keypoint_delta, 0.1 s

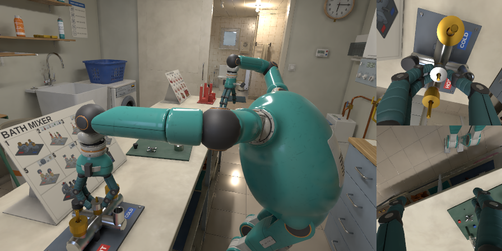R 246 300 1287, 0 100 1, -57 1 -82, 126, tips 0 -75 146, 12 74 147, -12 74 147. L -227 408 523, -3 100 0, 100 2 -5, 22, tips 0 21 145, 12 -19 146, -12 -18 147. Base. Camera 501, 1 33 95, 100 -5 0

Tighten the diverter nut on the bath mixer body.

R500500500 L499500502486500499516500498t500478491i500516494m500516494 B500500500
